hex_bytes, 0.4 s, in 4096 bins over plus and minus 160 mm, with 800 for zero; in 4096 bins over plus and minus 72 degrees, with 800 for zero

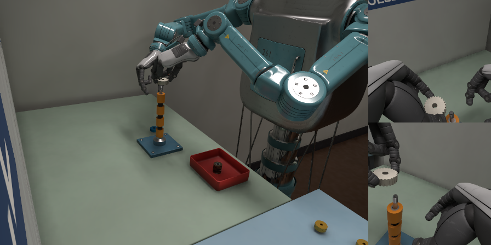R -85 329 935, 26 88 -41, -83 -2 -56, 21, tips 15 21 124, 15 72 126, 6 43 72. L -48 264 854, -26 87 43, 86 0 52, 18, tips 15 -23 124, 15 -69 125, 6 -44 65. Base. Camera 514, 3 43 90, 100 -6 0

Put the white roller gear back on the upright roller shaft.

6D37B18C6868771677BD980080080080280F80080080080089784C8FB800800800F7C800800800800800800800800800800800800
